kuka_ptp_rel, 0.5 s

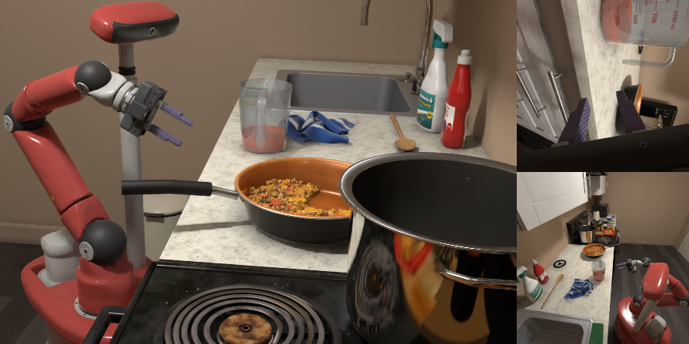R joints -17 -47 -7 117 23 53 47, 290 92 967, 73 53 -44, 22 43 87, 38. Torso joints 190. Camera 1326 -572 1360, -71 60 -37, 64 77 3

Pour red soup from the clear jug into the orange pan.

PTP_REL {A1 3.54, A2 4.26, A3 -1.81, A4 -0.39, A5 22.09, A6 2.45, A7 32.74}
